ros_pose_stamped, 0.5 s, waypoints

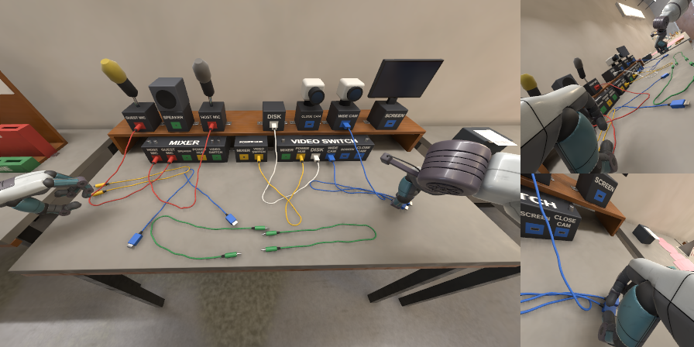R 572 -432 34, -2 -1 -100, 65 -76 -1, 1, tips 24 43 134, 27 74 136, 9 54 93. L 550 510 67, 32 -39 -86, -54 68 -50, 9, tips 24 -37 133, 26 -79 136, 8 -54 93. Base. Head 0 45. Camera 247 0 480, 71 0 -71, 0 -100 0
right_pose: {position: {x: 0.5722, y: -0.4324, z: 0.0341}, orientation: {x: -0.938, y: -0.347, z: 0.008, w: 0.000}}
right_gripper: {position: 0.0011}
right_thumb: {thumb_x: 0.0243, thumb_y: 0.0426, thumb_z: 0.1336}
right_index: {index_x: 0.0271, index_y: 0.0738, index_z: 0.1355}
right_middle: {middle_x: 0.0088, middle_y: 0.0544, middle_z: 0.0927}
left_pose: {position: {x: 0.5501, y: 0.5104, z: 0.0669}, orientation: {x: -0.318, y: 0.912, z: -0.245, w: 0.088}}
left_gripper: {position: 0.0089}
left_thumb: {thumb_x: 0.0238, thumb_y: -0.0373, thumb_z: 0.1335}
left_index: {index_x: 0.0261, index_y: -0.0793, index_z: 0.1356}
left_middle: {middle_x: 0.0083, middle_y: -0.0539, middle_z: 0.0930}
base: {forward: 0.0000, left: 0.0000, turn_left: 0.000}
head: {pan: 0.000, tilt: 0.785}

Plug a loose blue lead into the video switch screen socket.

right_pose: {position: {x: 0.5930, y: -0.4369, z: 0.0160}, orientation: {x: -0.936, y: -0.351, z: 0.009, w: 0.000}}
right_gripper: {position: 0.0012}
right_thumb: {thumb_x: 0.0243, thumb_y: 0.0429, thumb_z: 0.1330}
right_index: {index_x: 0.0272, index_y: 0.0740, index_z: 0.1355}
right_middle: {middle_x: 0.0088, middle_y: 0.0544, middle_z: 0.0930}
left_thumb: {thumb_x: 0.0238, thumb_y: -0.0369, thumb_z: 0.1337}
left_index: {index_x: 0.0256, index_y: -0.0793, index_z: 0.1356}
left_middle: {middle_x: 0.0080, middle_y: -0.0540, middle_z: 0.0922}
base: {forward: 0.0002, left: 0.0000, turn_left: 0.000}
